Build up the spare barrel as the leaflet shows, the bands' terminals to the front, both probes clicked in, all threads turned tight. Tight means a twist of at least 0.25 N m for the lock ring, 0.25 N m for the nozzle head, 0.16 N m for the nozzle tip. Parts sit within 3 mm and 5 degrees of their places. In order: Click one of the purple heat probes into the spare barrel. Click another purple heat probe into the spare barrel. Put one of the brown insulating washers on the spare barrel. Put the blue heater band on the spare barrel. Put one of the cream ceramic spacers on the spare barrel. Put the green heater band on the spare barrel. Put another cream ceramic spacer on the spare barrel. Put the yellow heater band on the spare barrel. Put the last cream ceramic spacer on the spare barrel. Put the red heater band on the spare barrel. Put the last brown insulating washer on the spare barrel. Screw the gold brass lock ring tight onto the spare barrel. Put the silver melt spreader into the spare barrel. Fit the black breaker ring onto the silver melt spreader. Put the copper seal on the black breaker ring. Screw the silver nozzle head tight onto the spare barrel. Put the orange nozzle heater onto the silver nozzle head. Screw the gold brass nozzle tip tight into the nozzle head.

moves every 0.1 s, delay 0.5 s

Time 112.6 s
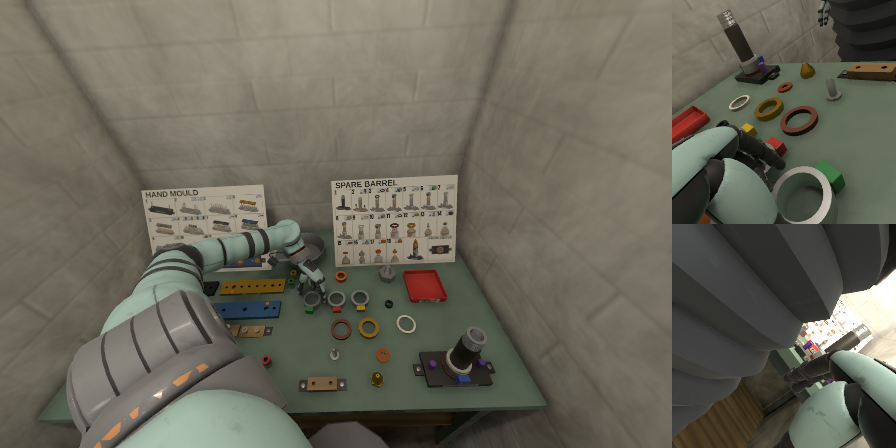C538 R553655220498593536480464591080t513490603i518589604m503590605e516601132 L473651352487594468407500536045t513500605i513422606m505463563e415584326 E545536

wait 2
Lt500496500i500503500
Lt500496500
Li500503500
Lt500497500i500503500
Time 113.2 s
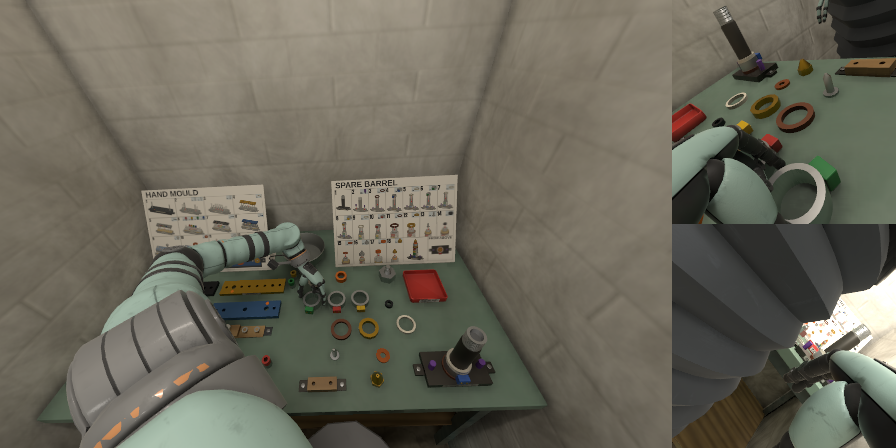C538 R553655220498593536480464591080t513490603i518589604m503590605e516601132 L472653351487594468407500536044t513499605i513422606m505463563e415585325 E545536

Lt500497500
Lt500502500i500503500
hold
Lt500499500i500499500
Lt500494500i500503500m500500499
Lt501488499i501508499m500500497
Lt501487499i501511499
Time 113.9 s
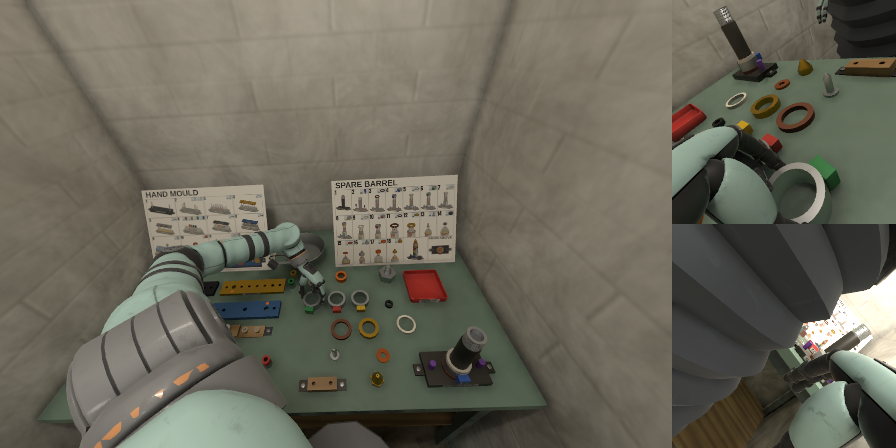C538 R553655220498593536480464591080t513490603i518589604m503590605e516601132 L472653351487594468407500536034t512492604i513428606m505463563e415585325 E545536

Lm500500497
Lt501486499i501513499m500500497
hold
Lm500500497
hold
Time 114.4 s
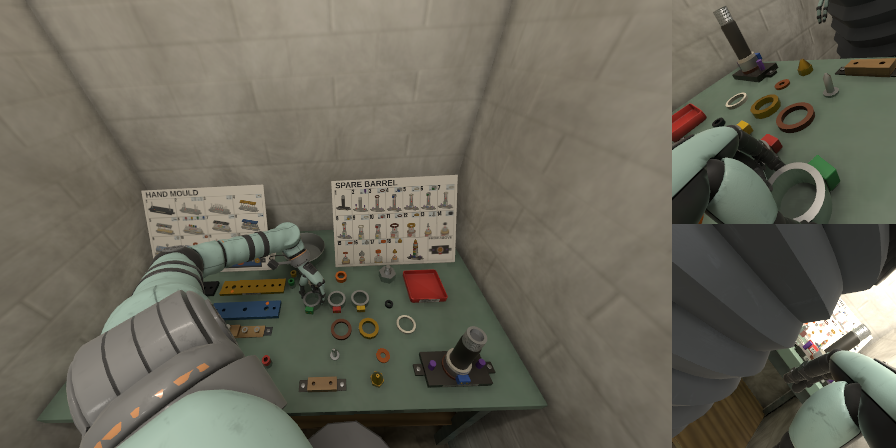C538 R553655220498593536480464591080t513490603i518589604m503590605e516601132 L472653351487594468407500536032t513490604i513430605m505463561e415585325 E545536

L501491499
L503480498m500500498
L510470494
L521464488500499500500
L531463483500498500500m500499498
L537466481499497500500
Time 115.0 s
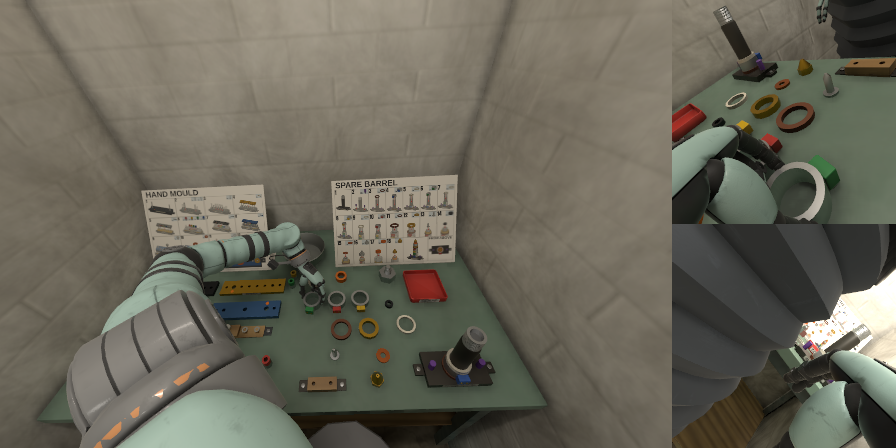C538 R553655220498593536480464591080t513490603i518589604m503590605e516601132 L472652351487594468407500536031t513490605i513430605m505463556e415585325 E545536

L540470479499497500500
L541473478500497499500
L541475478500497499500
L542476477
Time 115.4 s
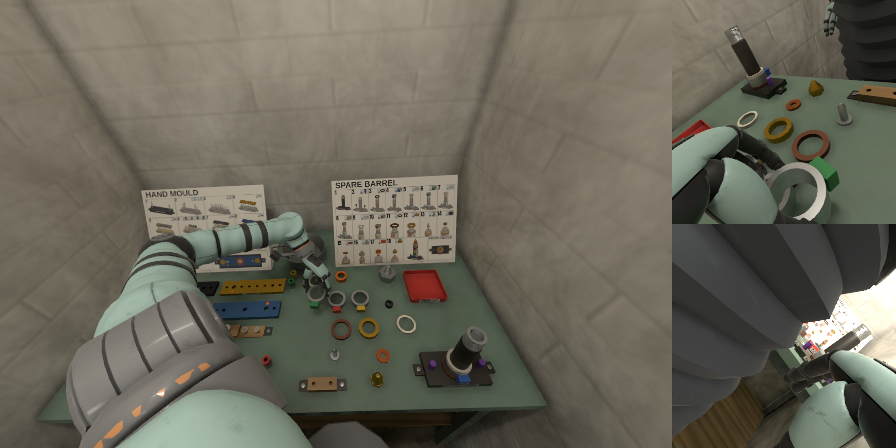C538 R553655220498593536480464591080t513490603i518589604m503590605e516601132 L479639348487594469406499535031t513490605i513430605m505463554e412578327 E545536

L543478477499498500500
L544479477499497500500
L545479476500497499500
L544479476500497499500
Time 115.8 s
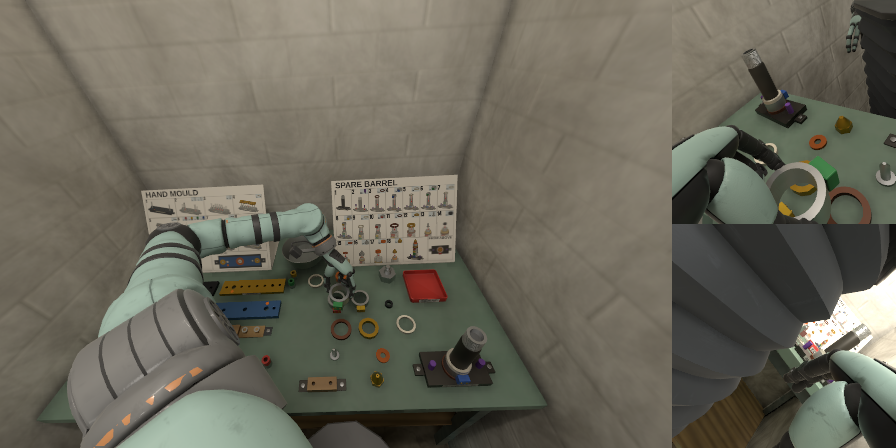C538 R553655220498593536480464591080t513490603i518589604m503590605e516601132 L496627339489594468405499531031t513490605i513430605m505462553e415574330 E545536

L544481476500497499500
L545482476500497499500
L545482475500497499500
L545484475500497499500
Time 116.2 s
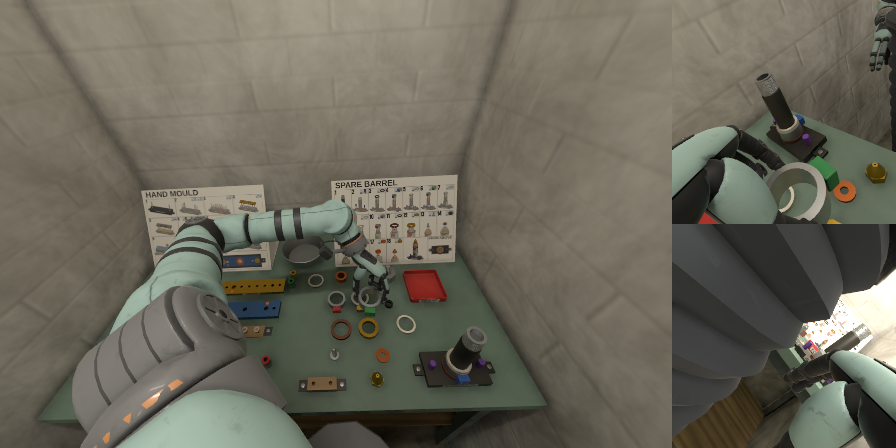C538 R553655220498593536480464591080t513490603i518589604m503590605e516601132 L515618329489594467404498528031t513490605i513430605m505462553e426576337 E545536

L545486475
L546487475500498499500
L541492477500497499500e544505497
L532499482e533508494
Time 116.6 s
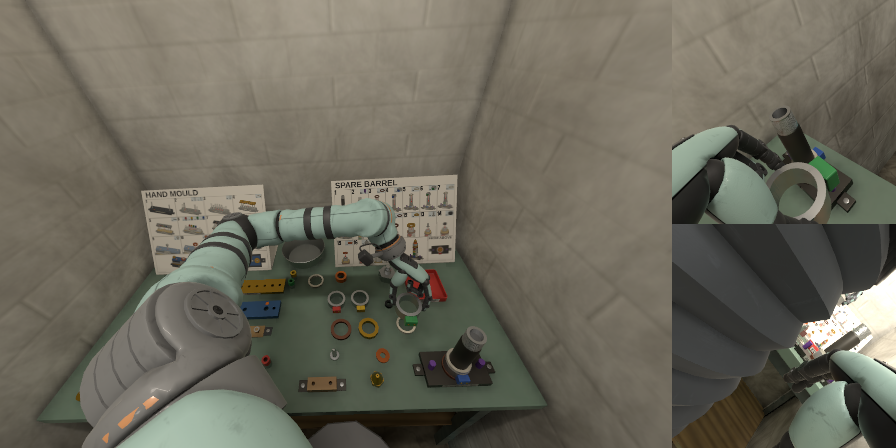C538 R553655220498593536480464591080t513490603i518589604m503590605e516601132 L534611319491594467403499524031t513490605i513430605m505462553e442578342 E545536

L520502488500498499500
hold
hold
L499498499
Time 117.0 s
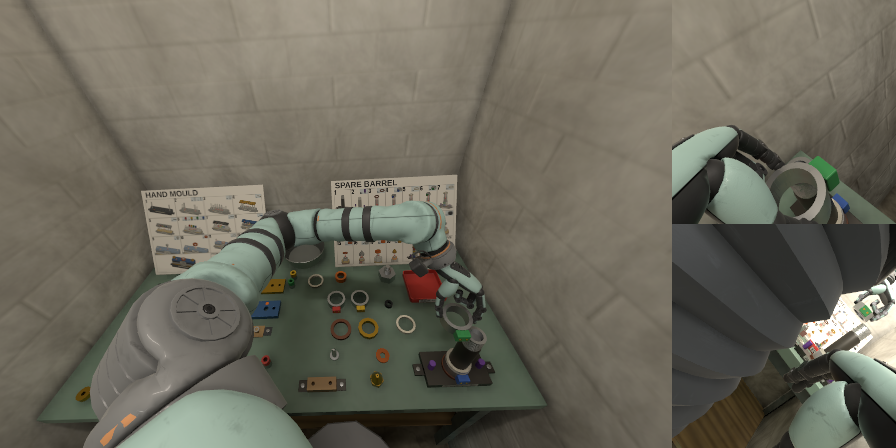C538 R553655220498593536480464591080t513490603i518589604m503590605e515601132 L554606309492594467402499521031t513490605i513430605m505462553e463578344 E545536

hold
hold
L500505500496501501500
L500513500492501502500
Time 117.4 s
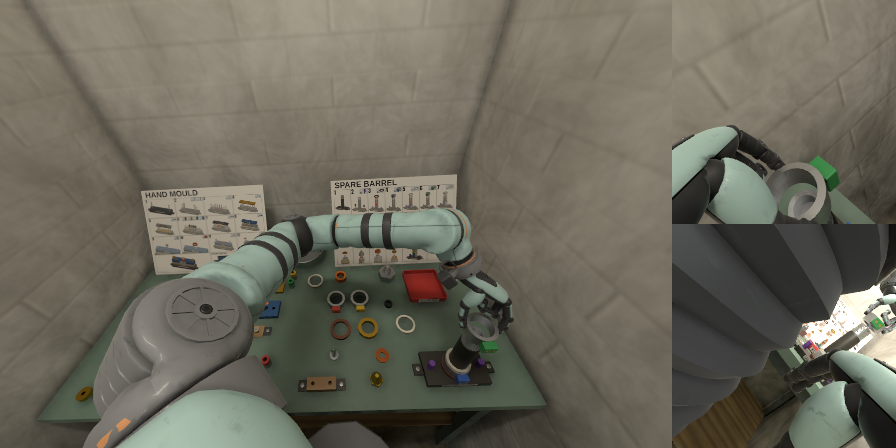C538 R553655220498593536480464591080t513490603i518589604m503590605e515601132 L561606305493594466402499518031t513490605i513430605m505462553e472580343 E545536

L500517500
L499517500498500501500
L499514500496500501500
L499511500491500501500
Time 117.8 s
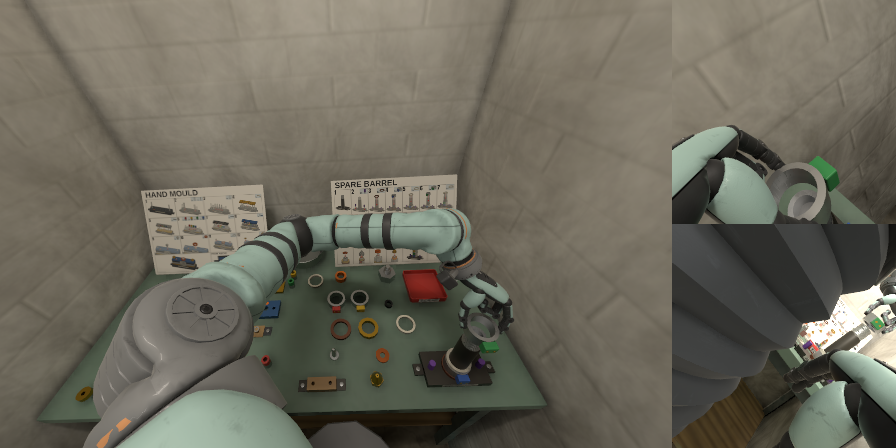C538 R553655220498593536480464591080t513490603i518589604m503590605e515601132 L561607305493594466402500519031t513490605i513430605m505462553e472581343 E545536

L500506501487500502500
L500503502484500504500
L500502502482499504500
L500505502484499503500
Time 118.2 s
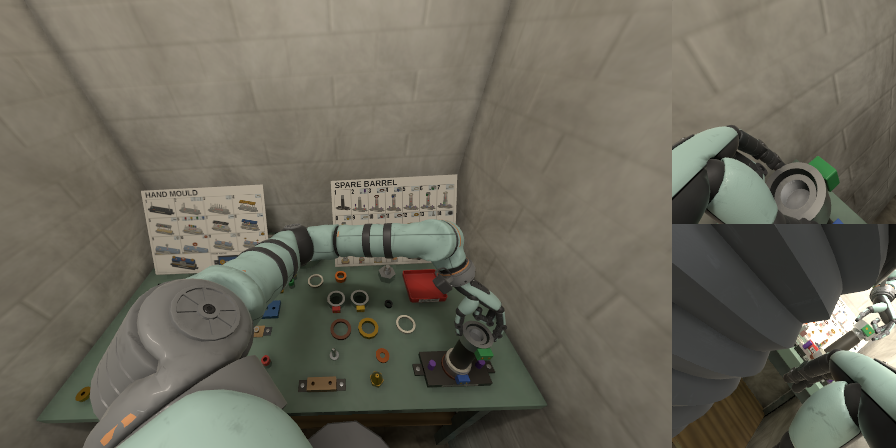C538 R553655220498593536480464591080t513490603i518589604m503590605e515601132 L561615305491590458402499519031t513490605i513430605m505462553e472585340 E545536

L499518500491500502500
L499530499
L499536499
L500536499500500500500
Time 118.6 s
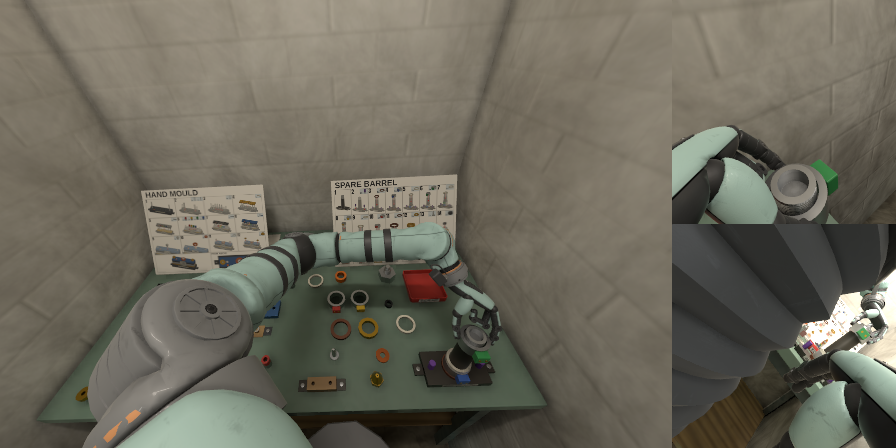C538 R553655220498593536480464591080t513490603i518589604m503590605e515601132 L561618305487579440402499520031t513490605i513430605m505462553e472590338 E545536

L500528499
L499516499
L499507499
hold
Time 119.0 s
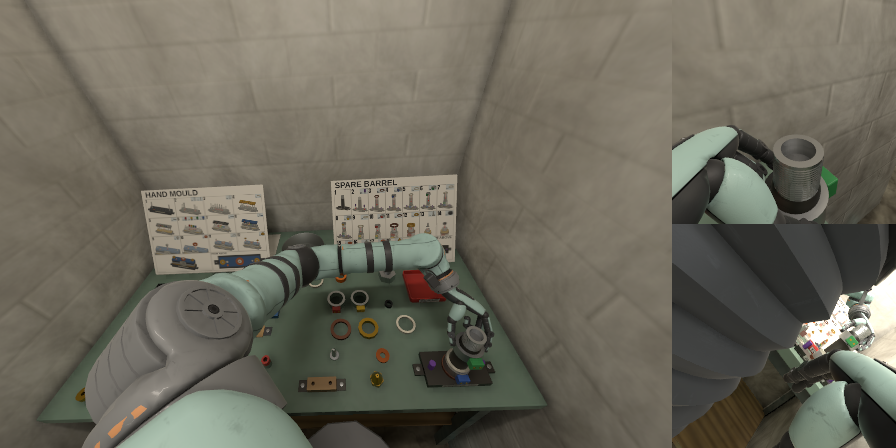C538 R553655220498593536480464591080t513490603i518589604m503590605e515601132 L561628305485571431402499520031t513490605i513430605m505462553e473595334 E545536

hold
Lt501490499i500510500
Lt500497500i500503500
Lt500501500i500499500
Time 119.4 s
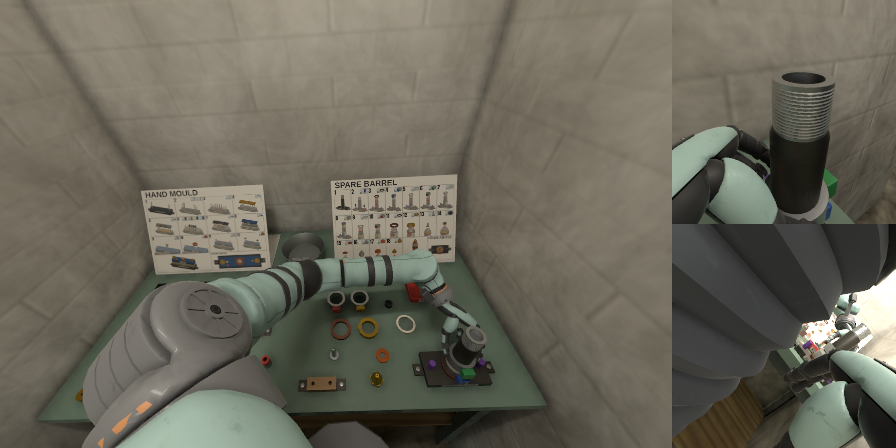C538 R553655220498593536480464591080t513490603i518589604m503590605e515601132 L561639305485570430402499520031t512490605i513430605m505462553e474601330 E545536

Lt500501500i500499500
Lt500502500i500498500
Lt500502500i500498500
Lt500507500i500495500m500500501
Lt500507500i500495500m500501504
Lm500500505
Lm500500505
Lm500500505
Lm500501504
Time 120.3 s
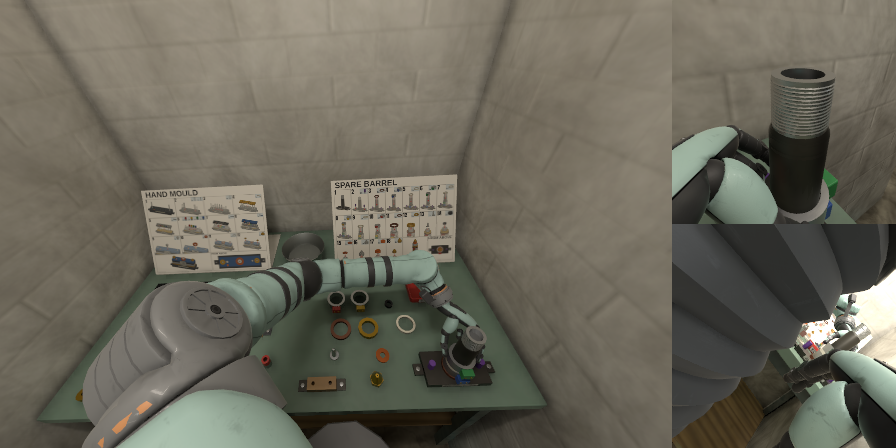C538 R553655220498593536480464591080t513490603i518589604m503590605e515601132 L561639305485571431402499520036t513493605i513427606m505462553e474601330 E545536

L500498500m500501503
hold
L499497502m500500501
L498492510
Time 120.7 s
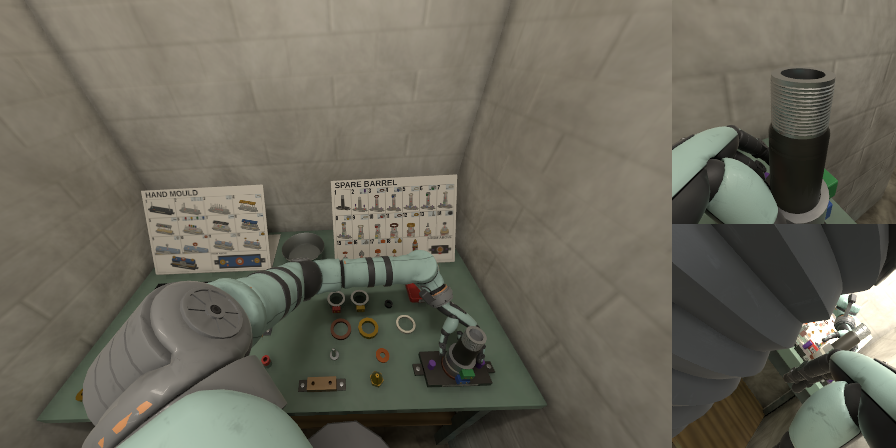C538 R553655220498593536480464591080t513490603i518589604m503590605e515601132 L561639305485571431402499520044t513499605i513423606m505462558e474601330 E545536

L497487521500498500500
L489490534500496500500
L480497544500494499500
L474504546500493499500
L471509544500492500500
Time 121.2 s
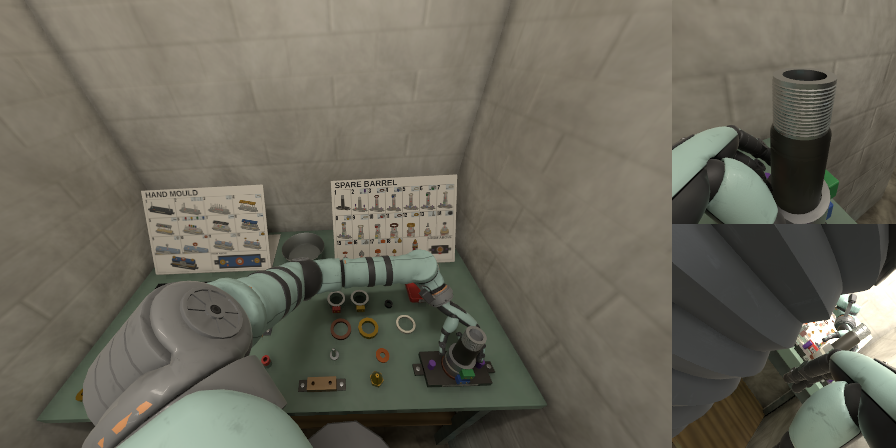C538 R553655220498593536480464591080t513490603i518589604m503590605e515601132 L561639306485571431402499520044t513499605i513423606m505463562e474601330 E545536

L470514541500493500500
L471517537500493500500
L476520524500494500500
L483519511501496500500
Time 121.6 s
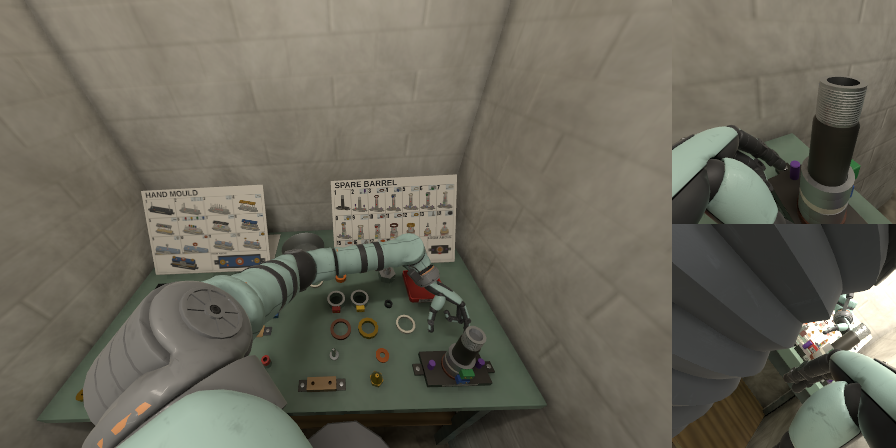C538 R553655220498593536480464591080t513490603i518589604m503590605e515601132 L557636320490571430401499514044t513499605i513423606m505463562e469597334 E545536

L491511503
L497503499500499501500
hold
hold
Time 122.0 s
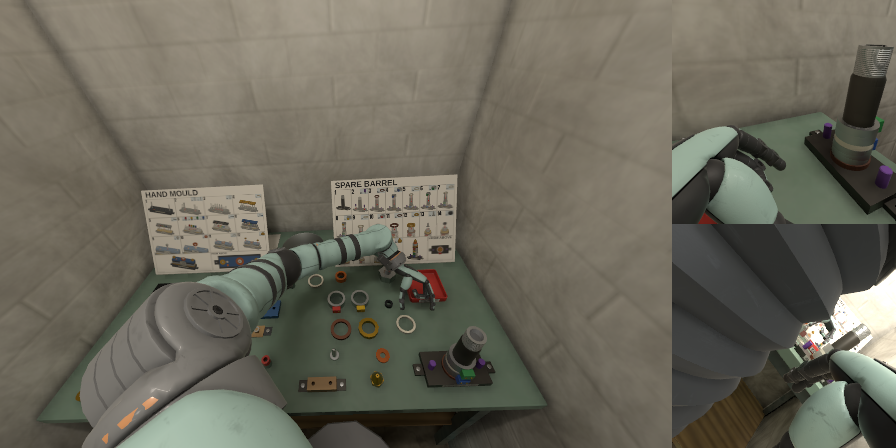C538 R553655220498593536480464591080t513490603i518589604m503590605e516601132 L544642338498570429400500502044t513499605i513423606m505463562e462597334 E545536

L500504494501500499500
L500510487
L500512484
L500512484
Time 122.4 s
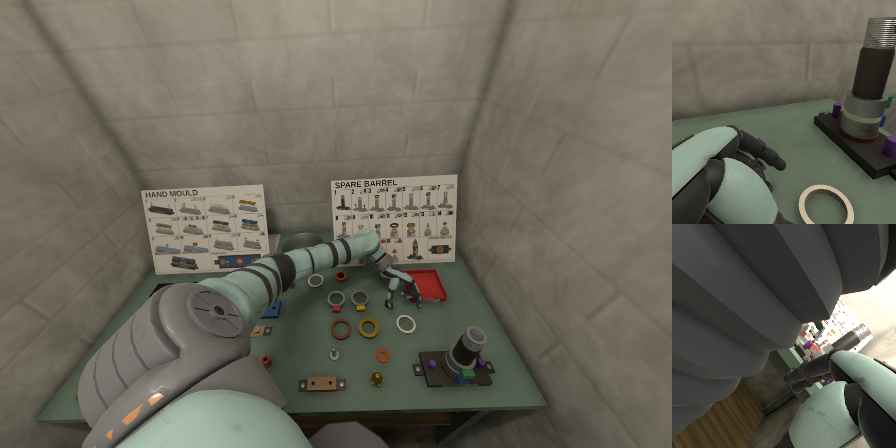C538 R553655220498593536480464591080t513490603i518589604m503590605e516601132 L539648341501570429400499498044t513499605i513423606m505463562e459599333 E545536

L500510488
L500507492
L500503496
L500500498
